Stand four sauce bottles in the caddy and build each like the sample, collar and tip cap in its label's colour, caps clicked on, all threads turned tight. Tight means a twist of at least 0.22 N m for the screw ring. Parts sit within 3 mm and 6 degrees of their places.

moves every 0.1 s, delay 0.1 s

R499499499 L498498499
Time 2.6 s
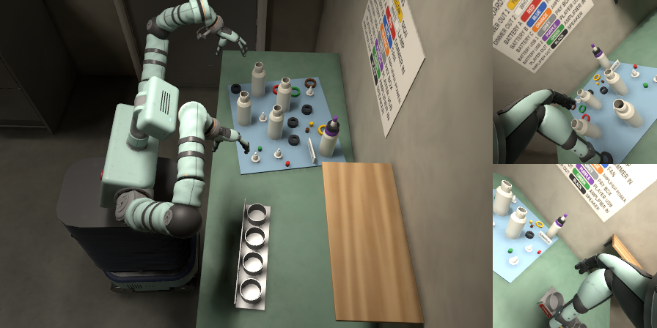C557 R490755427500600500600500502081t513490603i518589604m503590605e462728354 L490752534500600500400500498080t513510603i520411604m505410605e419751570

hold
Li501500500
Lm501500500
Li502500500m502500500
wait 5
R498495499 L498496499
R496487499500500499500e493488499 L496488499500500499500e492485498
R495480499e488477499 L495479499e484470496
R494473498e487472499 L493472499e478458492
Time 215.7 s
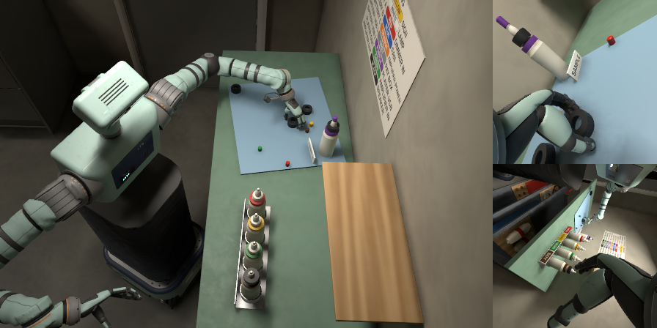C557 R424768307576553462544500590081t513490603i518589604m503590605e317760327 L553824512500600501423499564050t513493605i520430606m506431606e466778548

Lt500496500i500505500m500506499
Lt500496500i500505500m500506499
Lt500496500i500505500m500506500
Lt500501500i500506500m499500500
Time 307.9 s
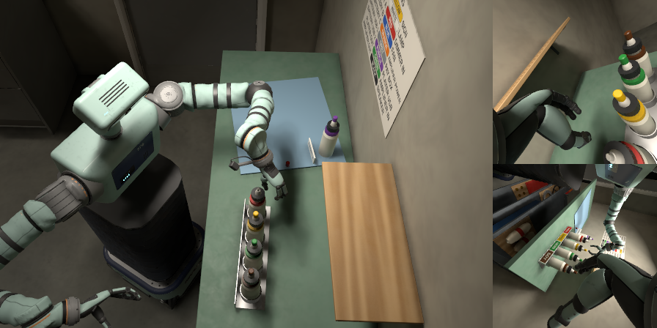C557 R424768307576553462544500590081t513490603i518589604m503590605e317760328 L525770402500600499423501564032t513483604i520439605m505439605e513754490

L520524545501498500500e489515543
L517528543500498500500
L515532542
L513533541
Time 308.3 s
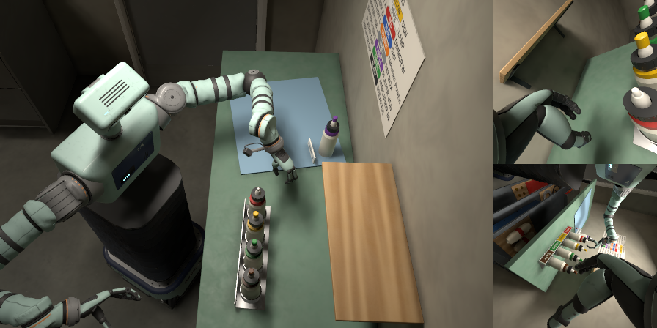C557 R424768307576553462544500590081t513490603i518589604m503590605e317760327 L534782421500600498421501561031t513483604i520439605m505439605e507760510

L510534541501500500500
L509534541
L509533542500501500500
L508531543500502500500e475499531
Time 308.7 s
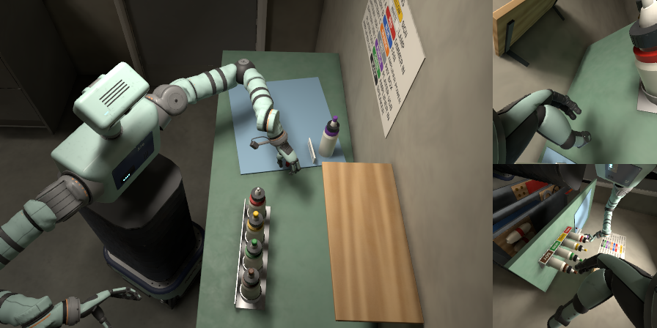C557 R424768307576553462544500590081t513490603i518589604m503590605e317760327 L539798439500600499421501561031t513483604i520439605m505439605e497761527

L507530543501502500500
L506528540501502500500
L505523530500502500500
L503516519
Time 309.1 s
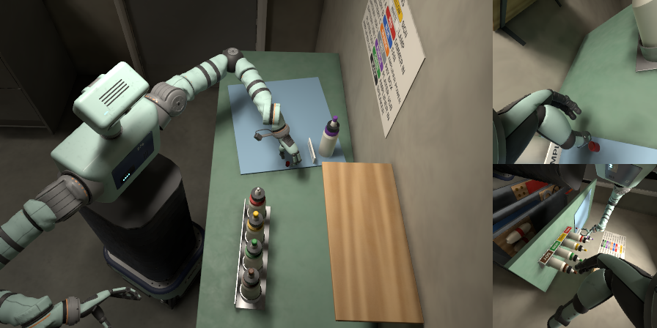C557 R424768307576553462544500590081t513490603i518589604m503590605e317760327 L543812458500600499424501565031t513483604i520439605m505439605e488759537

L501508510
hold
hold
hold
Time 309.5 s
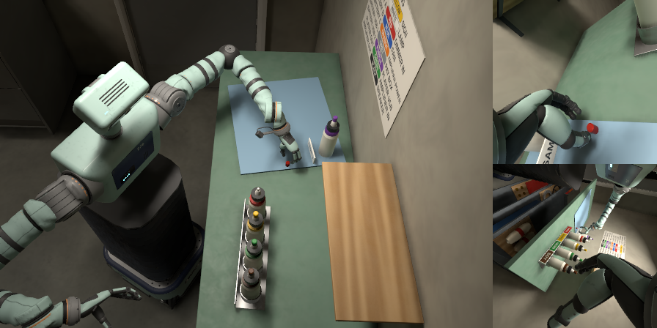C557 R424768307576553462544500590081t513490603i518589604m503590605e317760327 L544814460500600499424501565031t513483604i520439605m505439605e487759538

hold
hold
L499499499
hold
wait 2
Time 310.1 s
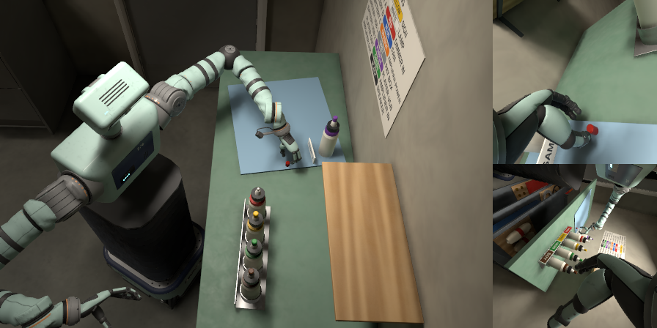C557 R424768307576553462544500590081t513490603i518589604m503590605e317760327 L544814460500600499424501565031t513483604i520439605m505439605e487759538

L499505501
L499512502
L499516502501500501500
L499516501
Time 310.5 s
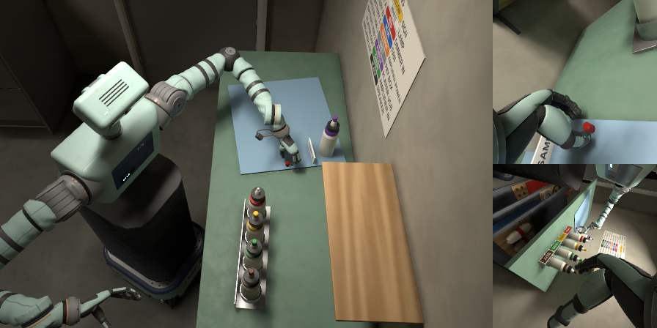C557 R424768307576553462544500590081t513490603i518589604m503590605e317760327 L543819460500600500424500565031t513483604i520439605m505439605e487762537

L500513500
L499510501
hold
L499500501
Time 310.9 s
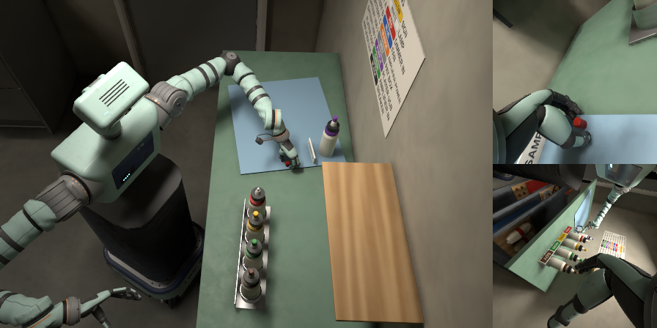C557 R424768307576553462544500590081t513490603i518589604m503590605e317760327 L543824460499600500424499565031t513483604i520439605m505439605e487766537

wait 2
Lt500497500i500502500m500503500
Lt500495500i500505500m500505500
Lm500505500
Lt499496500i500505500m500505500
